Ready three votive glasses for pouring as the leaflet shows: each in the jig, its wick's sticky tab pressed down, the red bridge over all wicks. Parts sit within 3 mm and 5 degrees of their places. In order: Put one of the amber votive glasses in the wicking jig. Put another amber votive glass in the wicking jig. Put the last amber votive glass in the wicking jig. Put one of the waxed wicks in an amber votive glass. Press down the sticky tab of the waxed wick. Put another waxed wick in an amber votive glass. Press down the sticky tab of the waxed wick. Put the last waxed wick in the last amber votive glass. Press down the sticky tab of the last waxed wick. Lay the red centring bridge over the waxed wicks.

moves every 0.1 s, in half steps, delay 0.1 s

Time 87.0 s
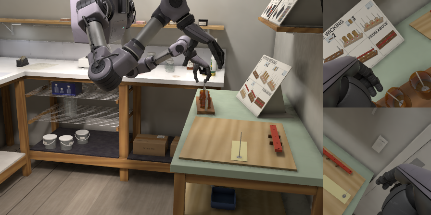C517 R535555561500600500599500484096t515488623i526605624m505606625r484606622l460602603e454564553 L556607745500600500400500500027t515474624i522432625m505433625r489460566l473462559e460596756

L500490500500486500500t500499500i500502500m500501500r500500499
L500494500500492502500t500499500i500501500m500501500r500499500
Li500501500
L500500500500498500500t500499500
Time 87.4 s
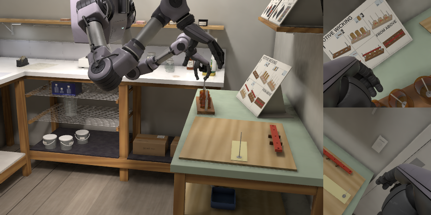C517 R535555561500600500599500484096t515488623i526605624m505606625r484606622l460602603e454564553 L556604745499600500401499490026t515474624i522433625m505433625r489460565l473462559e462597752

Lm500501500
hold
B500499499
B503495495
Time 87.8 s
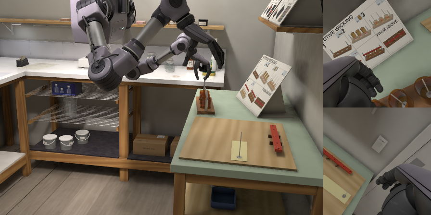C517 R535555561500600500599500484096t515488623i526605624m505606625r484606622l460602603e454564553 L556604745499600500401499489024t515473624i522434625m505434625r489459566l473462559e462597751

B507487486
B512477475
B516468465
B520459456
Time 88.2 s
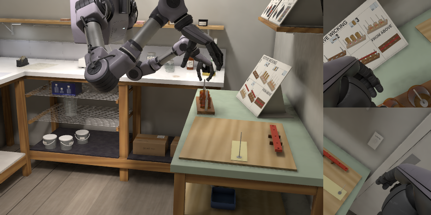C517 R532555552500600500598500480096t515488623i526605624m505606625r484606622l460602603e451564547 L560604735499600500400499493024t515473624i522434625m505434625r489459566l473462559e467597744

B522453449
B525448443
B527444438
B528441435
